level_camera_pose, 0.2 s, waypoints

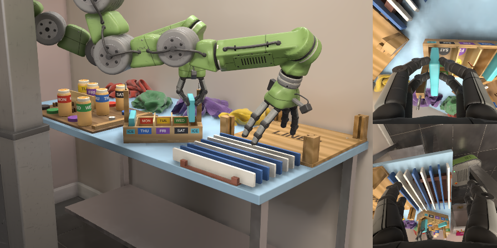R 224 375 1247, -21 94 28, -80 0 -61, 126, tips 18 -74 147, 18 74 147, -18 74 147, -18 -74 147. L 18 384 1660, -1 99 17, -100 0 -4, 14, tips 19 14 146, 18 -16 146, -18 -16 146, -18 15 146. Base. Camera 532, 0 27 96, 100 0 0
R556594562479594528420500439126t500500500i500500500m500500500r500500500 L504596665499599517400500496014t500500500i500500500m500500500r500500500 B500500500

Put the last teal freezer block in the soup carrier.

L505596665500598517400500497000t500476488i500534481m500533482r500468482
